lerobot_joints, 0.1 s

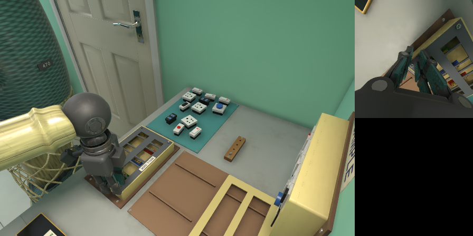R joints 90 60 86 119 -91 -87 -136, 632 -259 840, -2 -1 -100, -26 97 0, 16. Torso joints 561. Camera 924 -485 1321, -31 70 -64, 93 37 -4
{"j1.pos": 89.5, "j2.pos": 59.8, "j3.pos": 86.1, "j4.pos": 119.3, "j5.pos": -91.3, "j6.pos": -87.4, "j7.pos": -135.5, "grip.pos": 14, "t1.pos": 560.5}

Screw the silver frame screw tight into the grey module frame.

{"j1.pos": 89.6, "j2.pos": 59.9, "j3.pos": 86.0, "j4.pos": 119.1, "j5.pos": -91.6, "j6.pos": -87.5, "j7.pos": -150.4, "grip.pos": 14, "t1.pos": 560.6}
